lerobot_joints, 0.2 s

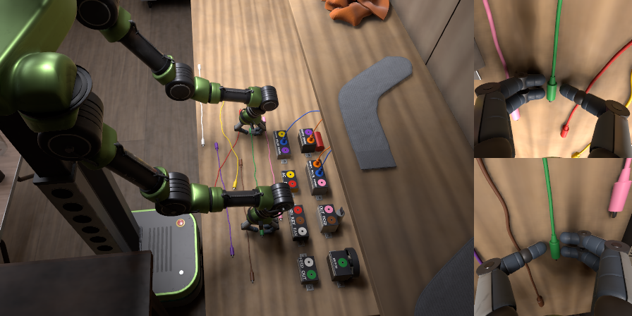R joints -3 19 59 1 -113 6, 512 -203 0, 8 -5 -100, 100 -3 8, 18, tips 0 -17 127, 12 18 130, -12 18 130. L joints 1 24 52 -5 -112 -3, 528 248 0, 5 5 -100, -100 4 -5, 19, tips 0 18 128, 12 -19 130, -12 -18 130. Torso joints 777. Base. Camera 373 -755 1284, 5 57 -82, 100 -10 0
{"right_j1.pos": -3.0, "right_j2.pos": 19.1, "right_j3.pos": 58.7, "right_j4.pos": 1.0, "right_j5.pos": -113.4, "right_j6.pos": 6.2, "right_grip.pos": 14, "right_thumb_x.pos": 0.0, "right_thumb_y.pos": -17.4, "right_thumb_z.pos": 127.3, "right_index_x.pos": 11.5, "right_index_y.pos": 17.9, "right_index_z.pos": 130.4, "right_middle_x.pos": -11.5, "right_middle_y.pos": 17.8, "right_middle_z.pos": 130.3, "left_j1.pos": 1.4, "left_j2.pos": 23.6, "left_j3.pos": 51.6, "left_j4.pos": -5.0, "left_j5.pos": -112.1, "left_j6.pos": -3.1, "left_grip.pos": 15, "left_thumb_x.pos": 0.0, "left_thumb_y.pos": 17.9, "left_thumb_z.pos": 127.7, "left_index_x.pos": 11.5, "left_index_y.pos": -18.8, "left_index_z.pos": 130.4, "left_middle_x.pos": -11.5, "left_middle_y.pos": -18.0, "left_middle_z.pos": 130.2, "t1.pos": 776.5, "forward.pos": 0.0, "left.pos": 0.0, "turn_left.pos": 0.0}

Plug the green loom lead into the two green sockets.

{"right_j1.pos": -3.1, "right_j2.pos": 19.5, "right_j3.pos": 57.7, "right_j4.pos": 1.0, "right_j5.pos": -112.6, "right_j6.pos": 6.2, "right_grip.pos": 9, "right_thumb_x.pos": 0.0, "right_thumb_y.pos": -15.9, "right_thumb_z.pos": 129.3, "right_index_x.pos": 11.5, "right_index_y.pos": 13.5, "right_index_z.pos": 130.4, "right_middle_x.pos": -11.5, "right_middle_y.pos": 13.4, "right_middle_z.pos": 130.3, "left_j1.pos": 1.5, "left_j2.pos": 23.9, "left_j3.pos": 50.6, "left_j4.pos": -4.9, "left_j5.pos": -111.3, "left_j6.pos": -3.0, "left_grip.pos": 9, "left_thumb_x.pos": 0.0, "left_thumb_y.pos": 15.5, "left_thumb_z.pos": 129.7, "left_index_x.pos": 11.5, "left_index_y.pos": -14.3, "left_index_z.pos": 130.4, "left_middle_x.pos": -11.5, "left_middle_y.pos": -14.0, "left_middle_z.pos": 130.2, "t1.pos": 775.6, "forward.pos": 0.1, "left.pos": -0.2, "turn_left.pos": 0.0}
